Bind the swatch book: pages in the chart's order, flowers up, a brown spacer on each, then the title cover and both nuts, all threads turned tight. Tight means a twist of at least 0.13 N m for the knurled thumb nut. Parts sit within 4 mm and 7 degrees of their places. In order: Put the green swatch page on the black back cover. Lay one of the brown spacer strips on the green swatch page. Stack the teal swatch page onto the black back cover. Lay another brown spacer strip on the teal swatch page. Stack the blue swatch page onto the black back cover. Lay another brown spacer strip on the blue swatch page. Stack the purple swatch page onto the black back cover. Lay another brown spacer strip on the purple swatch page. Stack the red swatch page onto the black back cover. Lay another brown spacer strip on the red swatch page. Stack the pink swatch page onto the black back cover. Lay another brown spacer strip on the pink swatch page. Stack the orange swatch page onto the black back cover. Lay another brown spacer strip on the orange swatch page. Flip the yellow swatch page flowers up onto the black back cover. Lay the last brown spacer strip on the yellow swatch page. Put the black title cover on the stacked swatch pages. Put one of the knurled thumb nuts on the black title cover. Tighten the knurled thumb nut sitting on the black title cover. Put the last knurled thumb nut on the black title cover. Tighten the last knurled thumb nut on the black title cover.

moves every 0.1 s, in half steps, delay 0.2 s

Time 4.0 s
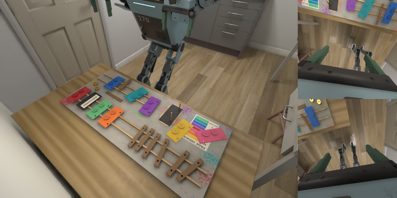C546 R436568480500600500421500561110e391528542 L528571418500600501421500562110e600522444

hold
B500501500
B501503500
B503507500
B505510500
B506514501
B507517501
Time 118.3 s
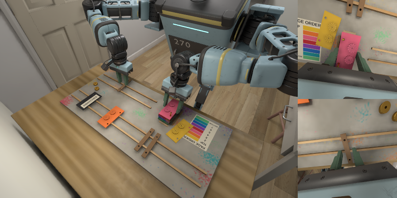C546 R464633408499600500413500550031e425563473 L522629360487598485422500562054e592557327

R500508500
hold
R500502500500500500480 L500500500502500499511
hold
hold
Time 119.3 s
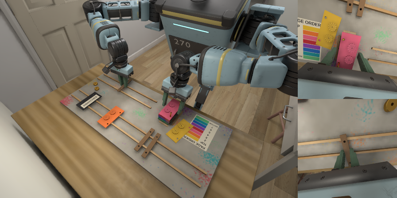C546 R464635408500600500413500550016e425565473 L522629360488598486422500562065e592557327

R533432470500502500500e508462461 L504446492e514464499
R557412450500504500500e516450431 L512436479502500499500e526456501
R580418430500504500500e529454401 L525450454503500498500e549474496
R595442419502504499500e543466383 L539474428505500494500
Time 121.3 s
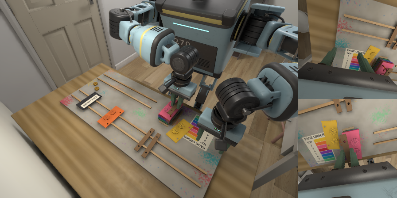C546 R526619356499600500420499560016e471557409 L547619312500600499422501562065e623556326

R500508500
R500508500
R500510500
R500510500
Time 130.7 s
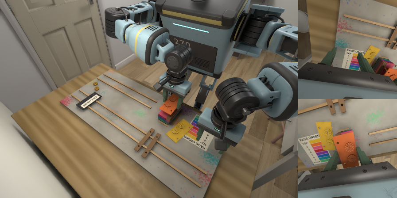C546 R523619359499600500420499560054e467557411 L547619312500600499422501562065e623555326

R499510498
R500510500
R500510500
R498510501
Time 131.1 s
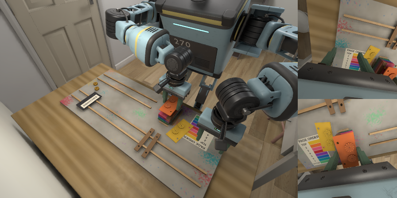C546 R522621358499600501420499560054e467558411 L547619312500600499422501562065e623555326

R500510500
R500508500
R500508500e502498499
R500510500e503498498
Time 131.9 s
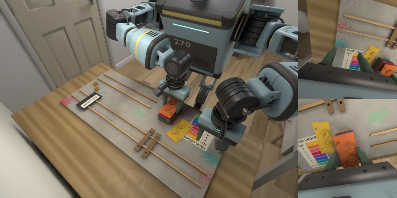C546 R522625359499600501420498560054e467558411 L547619312500600499422501562065e623555326

R500508500
R500512500
R500510500
R500506500500498500511
hold
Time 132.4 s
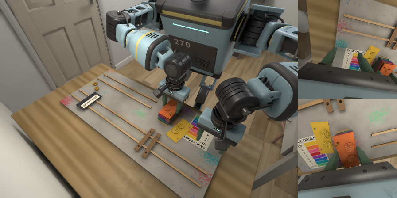C546 R522626359499600501420498560054e467559411 L547619312500600499422501562065e623555326

hold
hold
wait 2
R500482500
R497464500500504500500
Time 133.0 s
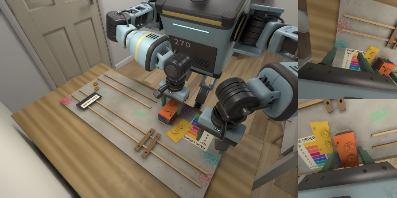C546 R522627359499600501420498560065e467560411 L547619312500600499422501562065e623555326

R485452504500514500500
R468454507500530500504 L498498501
R437470512498558501500 L494484502
R407490519500584503500 L486472505499500498462
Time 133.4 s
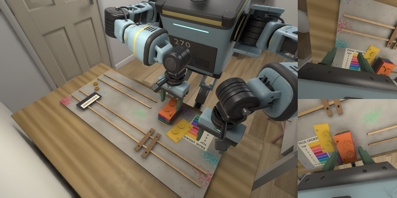C546 R519618359499600501427499568066e465555413 L547619312500600499422501562065e623555326

R385498523501602502500e433484555 L460474513
R378500526501612502500 L430482523500498500500
R375502526500616503500 L403490530e408488497
R375500526498614504500 L385496536500496500500e390488503
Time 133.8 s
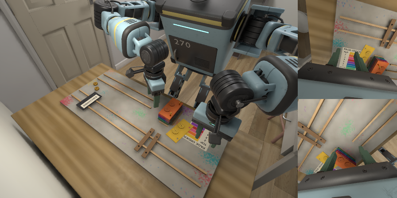C546 R496616364499600502491498600069e451552424 L538614315500600499421501562028e615553326

R375500526500614503500 L377502539500496500500e381494511
R375502526500616503500 L378508541e380504520
R375500526498614504500 L385526536500498500500e385518526
R375500526498614504500 L397548532500496500500e396530531
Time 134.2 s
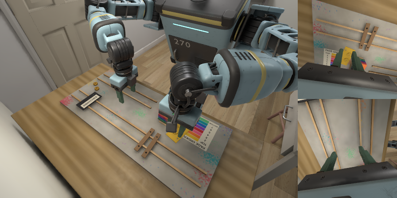C546 R472616369499600502562498578069e442550435 L516614322501600499420501560027e596552327

R375500526500614503500 L424552525e425534526
R378500524498614504500 L451540514e454524519
R386512525500608503500 L479526506e477512510
R398518521500596503500
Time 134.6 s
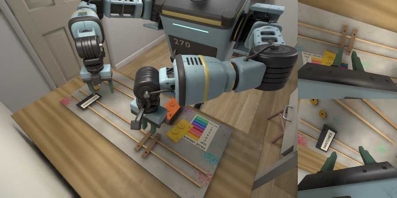C546 R441617375499600502600501493069e433550450 L495624329501600499419502559027e572558334

R425530516500570503500
R454536512500542503500
R478524504500520503500
hold
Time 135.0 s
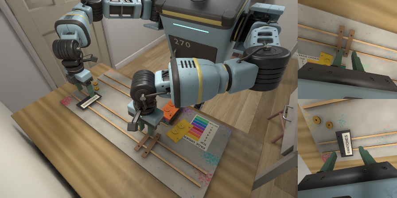C546 R425621378500600502583501444069e432553453 L495624329501600499419501559027e571558334

hold
hold
hold
R500500500 L494512495
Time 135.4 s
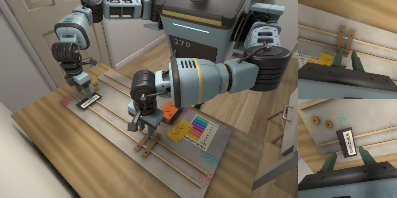C546 R424623378499600502580502439069e431554453 L495624329501600499419501559027e571558334

L488524491502502499500
L490542493
L495552496
L499546498
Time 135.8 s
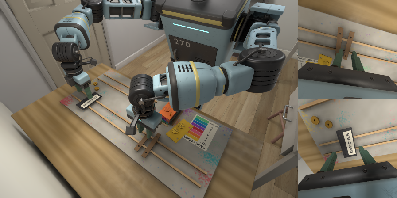C546 R424623378499600502580502440069e431554453 L493629328502600500420501559027e569562335

L502530499
L500516500
L500510500
hold
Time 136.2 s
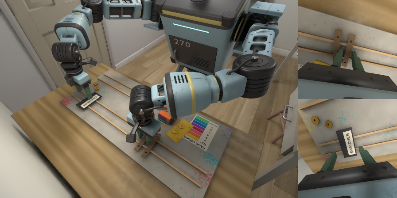C546 R424623378499600502580502440069e431554453 L493637328502600500420501559027e568566335

hold
L500498500500500500484
hold
hold
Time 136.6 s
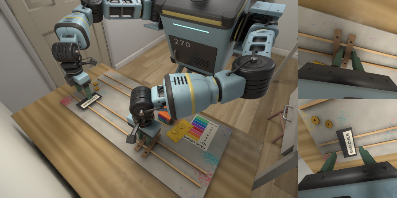C546 R424623378499600502580502440069e431554453 L493637328501600500420501559025e568566335

hold
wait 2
L502488503
L509470508
L524442522500502500500e529458486
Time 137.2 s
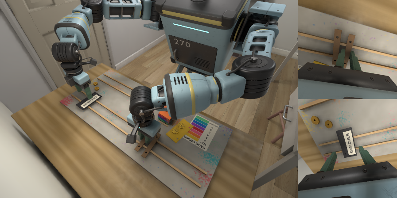C546 R424623378499600502580502440069e431554453 L493637328502600500420501559016e568566335

L542424539e547446480
L563422558500502500500e565442477
L578434571500502500500
L585458577499504498500
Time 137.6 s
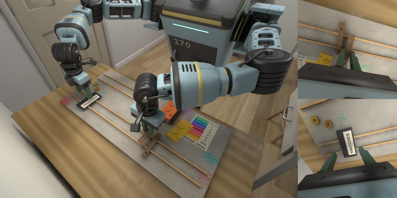C546 R423623378499600502580502440069e431554453 L500624334501600499420501560016e578556331

L583484578
L574498569500502500500e549488489
L562508556500502500500e541490495
L540518537
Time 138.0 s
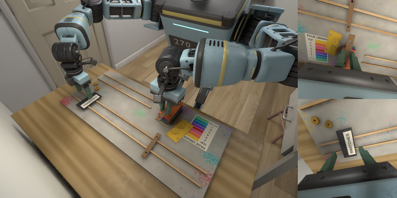C546 R424623378499600502580502440069e431554453 L517616350501600498422502562016e592550328

L521526522
L509516508
hold
L500500500
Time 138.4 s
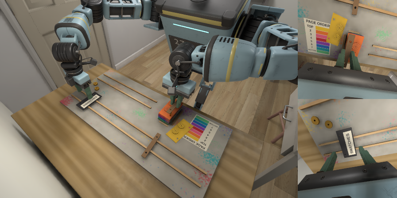C546 R424623378499600502580502440069e431554453 L525620357501600498422502563016e595551327

hold
hold
L500504500500502500500
L500508500
L500512500
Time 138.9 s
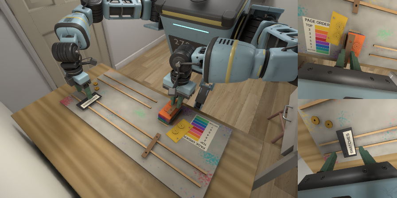C546 R424623378499600502580502440069e431554453 L525620357501600498422502563016e595551327

L500512500
L500510500
L498510501
L498512501
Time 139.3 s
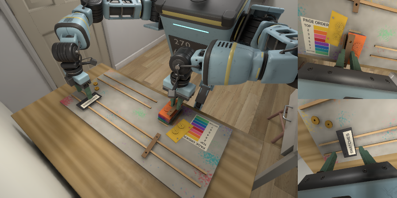C546 R424623378499600502580502440069e431554453 L525622357501600497422502563016e595552327

L500512500
L500510500
L500510500
hold
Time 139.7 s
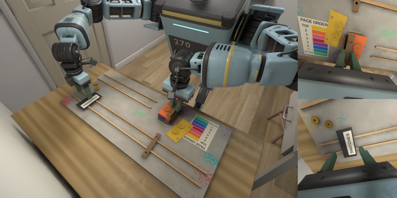C546 R424623378499600502580502440069e431554453 L525625357501600498423502563016e594554327

hold
hold
L500500500500500500510
L502500499500500500508
hold
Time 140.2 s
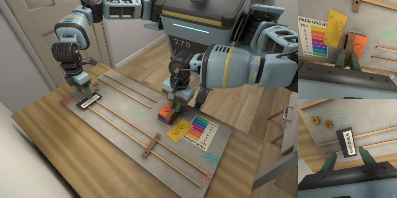C546 R424623378499600502580502440069e431554453 L525626357501600498423502563016e594554327

L500500500
hold
hold
hold
hold
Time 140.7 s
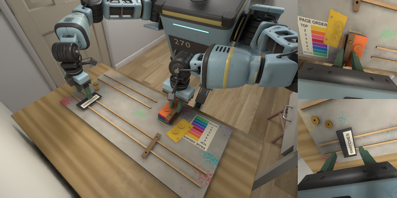C546 R424623378499600502580502440069e431554453 L525626357501600498423502563024e594554326

L500484500
L500470500500502500500
L501470494500514500500
L503478488500530500540
L506488478500556500540e516494498
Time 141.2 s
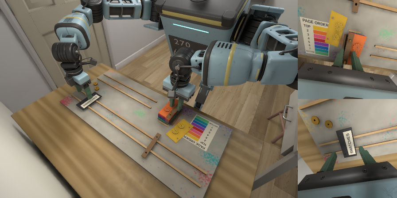C546 R424623378499600502580502440069e431554453 L525621356501600498425502567024e595552327

L508496471500580500540e520496497
L510500467500594500535
L511500464500600500500
L512500463499602498500
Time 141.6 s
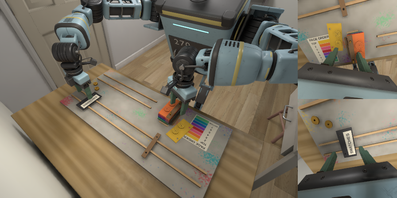C546 R424623378499600502580502440069e431554453 L527619351499600498471502596071e600552326

L510500463499602498500e525506496
L508506464500598500500e519502498
L509516468500590500500
L508524477498568501500
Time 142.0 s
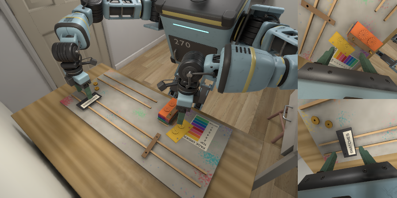C546 R424623378499600502580502440069e431554453 L529620343499600499544501590078e605554325

L505530484498544501500
L502522493500522500500
hold
hold
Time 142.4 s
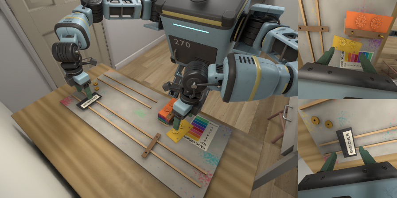C546 R424623378499600502580502440069e431554453 L530625339499600500573501568078e607558325

L500500500
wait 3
L494510505499502498500
L487524510498504497500
L489542508
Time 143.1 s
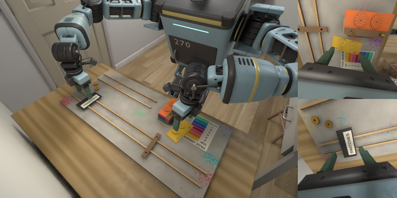C546 R424623378499600502580502440069e431554453 L530626339499600499574501568078e606559325

L495554504
L498546501
L500530500e493508500
L500516500
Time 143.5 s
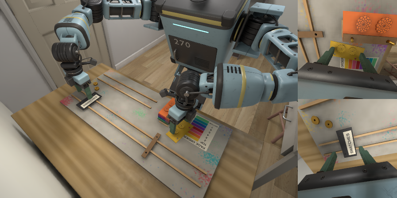C546 R424623378499600502580502440069e431554453 L528635341500600499574501567078e603562325

L500508500
hold
L500502500500500500484
hold
L499502498
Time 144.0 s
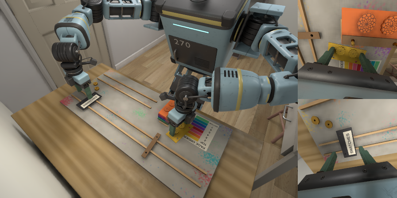C546 R424623378499600502580502440069e431554453 L528638341500600499574501567077e602564325

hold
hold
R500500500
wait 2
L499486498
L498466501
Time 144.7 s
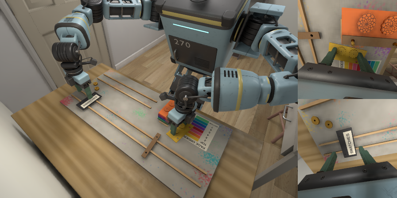C546 R424623378499600502580502440069e431554453 L528638341500600499574501567065e602564325

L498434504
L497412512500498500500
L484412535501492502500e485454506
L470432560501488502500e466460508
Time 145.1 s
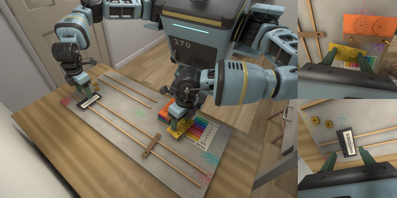C546 R424623378499600502580502440069e431554453 L528628341500600498574501567065e603560325

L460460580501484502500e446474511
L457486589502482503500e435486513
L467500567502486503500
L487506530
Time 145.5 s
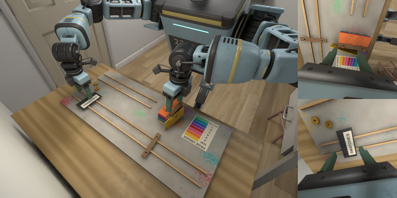C546 R423623378499600502580502440069e431554453 L520615357498600499566502575062e592552327

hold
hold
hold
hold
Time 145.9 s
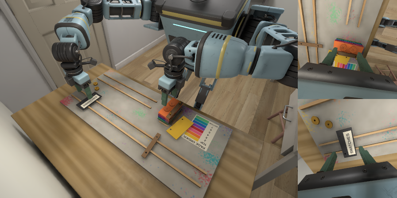C546 R424623378499600502580502440069e431554453 L518616361497600500564502577062e590552328

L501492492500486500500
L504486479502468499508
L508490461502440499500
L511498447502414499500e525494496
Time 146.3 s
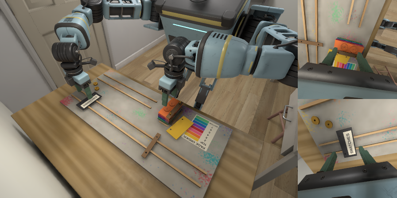C546 R424623378499600502580502440069e431554453 L518615360497600500558502582062e590551328

L512502436502396499500e529494496
L513506430503390498500e531500494
L514526432503392498500e524508495
L512546439502402499500
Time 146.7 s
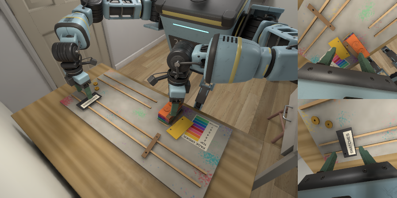C546 R424623378499600502580502440069e431554453 L521615346499600500485500599070e597551327

L509552456500428500500
L505542474499456498500
L502524489499480498500
hold
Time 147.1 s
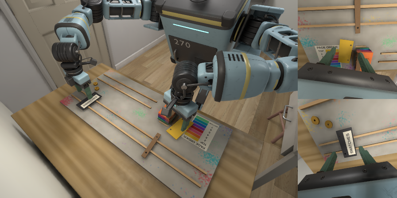C546 R424623378499600502580502440069e431554453 L523624336500600500435500576070e599555326

hold
L500500500
hold
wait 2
L492502493501502502500
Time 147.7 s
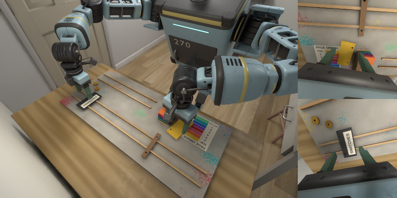C546 R424623378499600502580502440069e431554453 L523626335500600500433501574070e599556326

L486504488
L488512491500502500500
L495522496
L500540500
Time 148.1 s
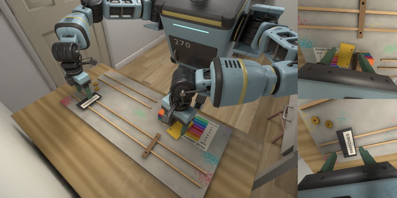C546 R424623378499600502580502440069e431554453 L521627334500600500434500575070e597557326

L500552500e494520499
L500544500e493512500
L500530500e497514500
L500516500e497510500
